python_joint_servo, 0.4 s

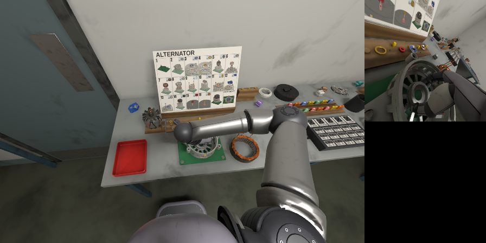R joints 90 39 71 124 -113 -109 161, 392 -124 56, 2 1 -100, 27 -96 -1, 47, tips 12 9 104, 20 68 105, 5 69 105, -8 36 47. Torso joints 813. Base. Head -6 54. Camera 124 -9 615, 58 -6 -81, -10 -100 0
arm.servo_j([1.579, 0.675, 1.234, 2.162, -1.977, -1.895, 2.810])
arm.gripper.move(0.047)
arm.move_thumb(0.012, 0.009, 0.104)
arm.move_index(0.020, 0.068, 0.105)
arm.move_middle(0.005, 0.069, 0.105)
arm.move_ring(-0.008, 0.036, 0.047)
torso.move(0.813)
base.move(0.000, 0.000, 0.000)
head.move(-0.098, 0.949)

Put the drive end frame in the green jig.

arm.servo_j([1.574, 0.672, 1.228, 2.161, -1.984, -1.890, 2.817])
arm.gripper.move(0.032)
arm.move_thumb(0.014, 0.028, 0.101)
arm.move_index(0.018, 0.058, 0.104)
arm.move_middle(0.005, 0.059, 0.103)
